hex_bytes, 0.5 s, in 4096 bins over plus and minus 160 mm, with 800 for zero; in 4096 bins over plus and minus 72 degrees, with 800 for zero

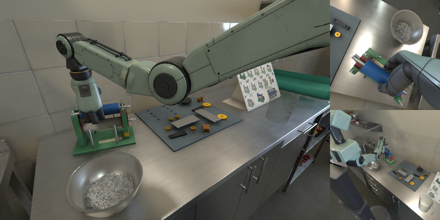R -275 290 589, -18 75 64, 23 67 -71, 40, tips 19 27 148, 27 85 150, 5 86 150, -16 85 146. Base. Camera 448, -1 45 89, 100 2 0

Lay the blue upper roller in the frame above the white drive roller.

7F9869873800800800C8F800800800800800800800800800800800800800800800
